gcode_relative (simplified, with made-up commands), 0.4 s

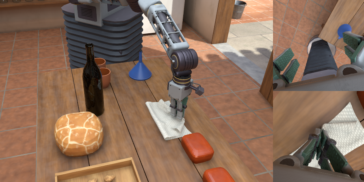R 705 -517 30, 0 -1 -100, -21 -98 1, 2. L 500 -89 378, 0 0 -100, 0 -100 0, 112. Camera 962 -1334 703, -39 73 -56, 88 48 1

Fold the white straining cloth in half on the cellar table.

T1 G91 G1 X-0.5 Y0.5 Z-0.1 A0.0 B0.1 C-20.0 S0.0
